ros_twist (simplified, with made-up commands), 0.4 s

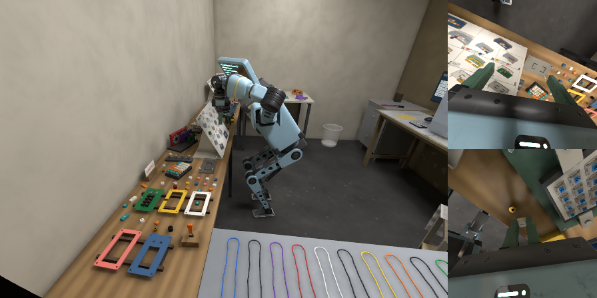R 308 -162 42, -16 -21 -97, 80 -60 0, 17. L 387 355 260, 0 0 -100, 0 100 0, 110. Base. Camera 407 1476 645, -3 -89 -46, -100 4 -1

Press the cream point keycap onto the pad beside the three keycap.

right_twist: {linear: {x: 0.124, y: 0.001, z: 0.119}, angular: {x: 0.05, y: -0.07, z: -0.65}}
right_gripper: {position: 0.000}
left_twist: {linear: {x: 0.000, y: 0.000, z: 0.000}, angular: {x: 0.00, y: 0.00, z: 0.00}}
left_gripper: {position: 0.110}
cmd_vel: {linear: {x: 0.000, y: 0.000}, angular: {z: 0.000}}
